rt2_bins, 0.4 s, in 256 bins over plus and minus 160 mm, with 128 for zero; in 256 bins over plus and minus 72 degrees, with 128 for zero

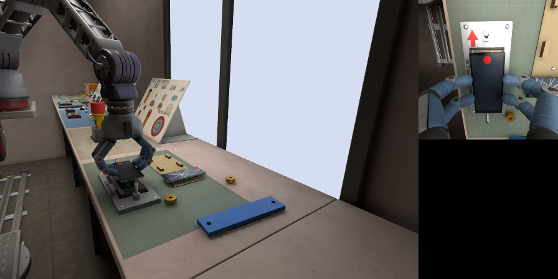R 528 -650 50, 1 0 -100, 100 0 1, 47, tips 18 -32 132, 18 31 131, -18 31 131, -18 -32 131. Base. Camera 377 -1211 290, 57 78 -27, 81 -59 3

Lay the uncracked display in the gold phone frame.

0 126 127 117 128 128 127 190 128 128 128 128 128 128 128 128 128 128 128 128 128 128 128
